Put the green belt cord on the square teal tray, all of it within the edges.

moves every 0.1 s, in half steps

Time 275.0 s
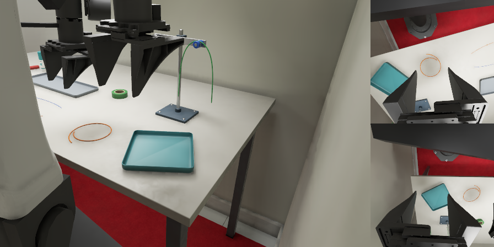C527 R475537344500600500421500562075 L426555398501600500421501562075

hold
R505500509503498496500
R512500522508494491494
R523498543513490484500
R534496561518484477496
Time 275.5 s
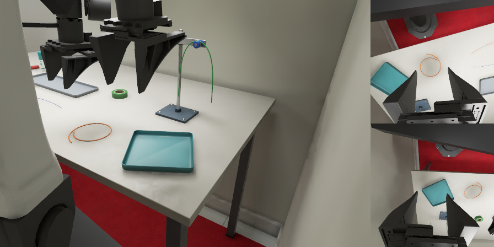C527 R478537349507600506419502559065 L426555398501600500421501562075

R540496572523480472500
R542496574524480470496
R541496576524480470500
R541494578523480472496
R541494578523480472500
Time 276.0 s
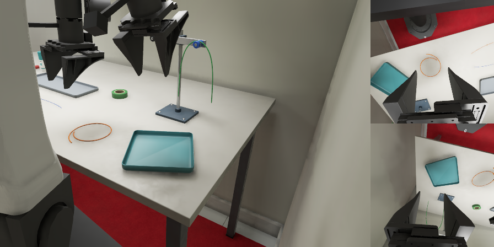C527 R487536365525593525413511548057 L426555398501600500421501562075

R541492578524480470497
R539494576524480470500
R536498571522480469496
R537504569519480471500
R537504569519480471496
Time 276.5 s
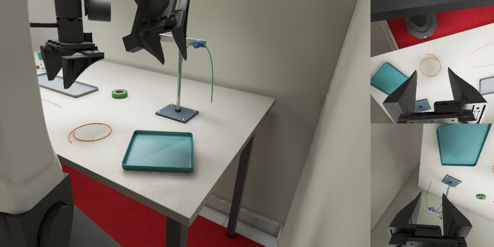C527 R498534385542575551410525536046 L426555398501600500421501562075

R536502571519482471500
R537502569519482471496
R539502570521482471500
R539502568521482471496
R541502568519482471500
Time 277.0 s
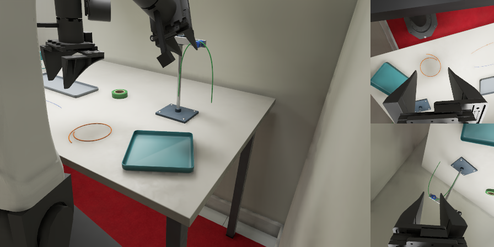C527 R505532400547555569413539529038 L426555398501600500421501562075

R541502568520482469500
R536504559517484474500
R529508546514488480500
R519508530508492487500
R510512514503496494497
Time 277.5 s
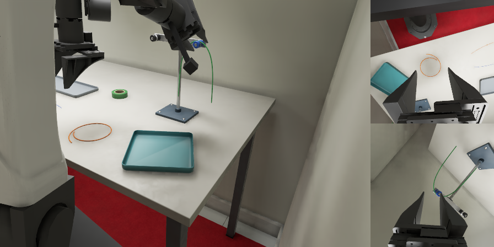C527 R512530414547534581419552526038 L426555398501600500421501562075

R505512505498498498497
hold
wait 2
R510520514500500502500
R515526529501502504500
R524532549503502509500
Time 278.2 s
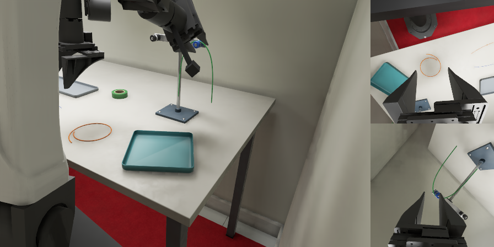C527 R514533416547534581418552526035 L426555398501600500421501562075

R530528562505502509500
R532522562507504507500
R529518554
R523516543
R519514530
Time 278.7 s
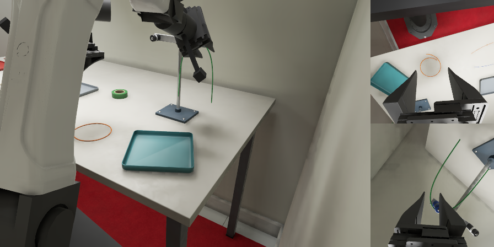C527 R520538429547534581417547529035 L426555398501600500421501562075

R511512516
hold
R508508510502500500497
hold
R510506510502500500497
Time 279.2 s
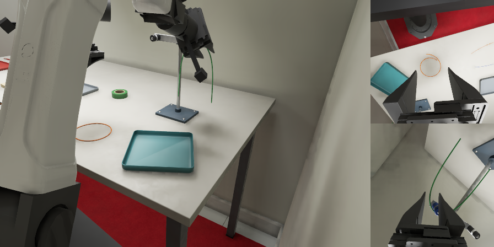C527 R520539429547535581416547528032 L426555398501600500421501562075

hold
R510504510502502500497
hold
R513502508504502499497
hold
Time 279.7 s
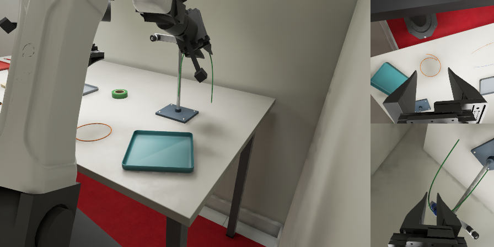C527 R520539430546536581416547527023 L426555398501600500421501562075

R513502508504502499497
hold
R513502508504504499497
hold
R513498508506502499497
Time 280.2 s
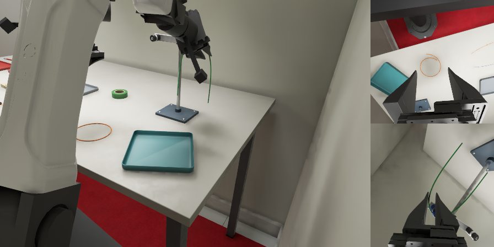C527 R520540430546537581416547527017 L426555398501600500421501562075

hold
R511496508504502499497
hold
R511494506506502499497
hold
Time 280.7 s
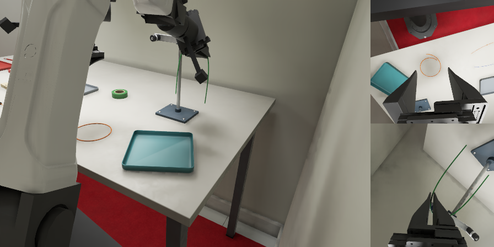C527 R520540430546536581416547527007 L426555398501600500421501562075

R509496506504502499497
hold
hold
hold
hold
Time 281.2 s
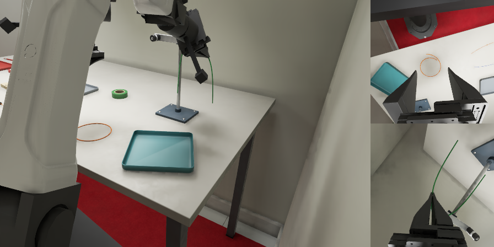C527 R520540430546536581416547527002 L426555398501600500421501562075

hold
hold
R509484506
R506470501
R492464476503504507500
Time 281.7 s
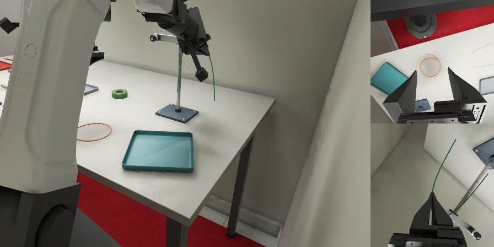C527 R520538430546535582416547527002 L426555398501600500421501562075

R475464443502504514500
R458470415503504519500
R443484407504504521500
R435508409504504525500
R426524414502504525500
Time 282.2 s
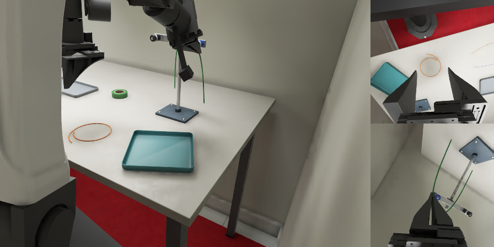C527 R512534415544539581411535531002 L426555398501600500421501562075

R421534417500502524500
R421536417500502524500
R425534418502504525500
R429532420502504523500
R434530427500504520500
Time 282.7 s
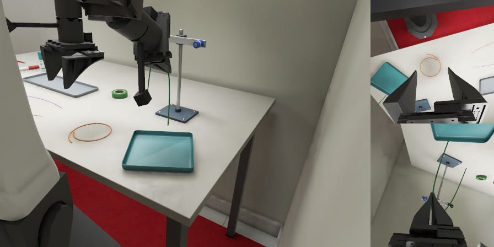C527 R492543394536547580407514533002 L426555398501600500421501562075

R441528433501502518500
R451524443499502516500
R460524448500504512500
R468518462500502510500
R477514472
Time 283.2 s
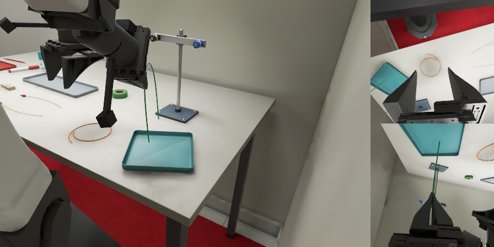C527 R480549382531551580406502535002 L426555398501600500421501562075

R487506483499502504500
hold
hold
R497502493
hold
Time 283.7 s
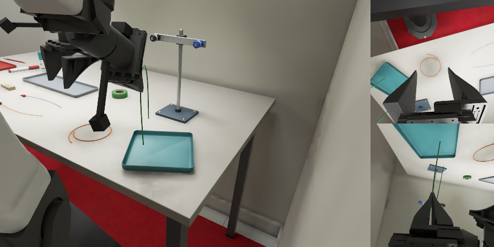C527 R479549380530552580406500535002 L426555398501600500421501562075

hold
hold
hold
hold
hold
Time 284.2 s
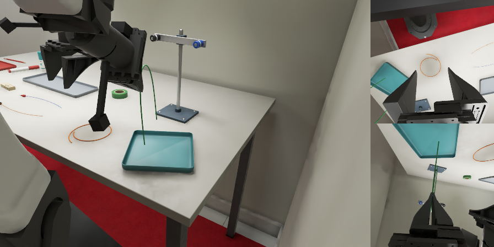C527 R479549380530551580406500535002 L426555398501600500421501562075

hold
hold
hold
hold
hold
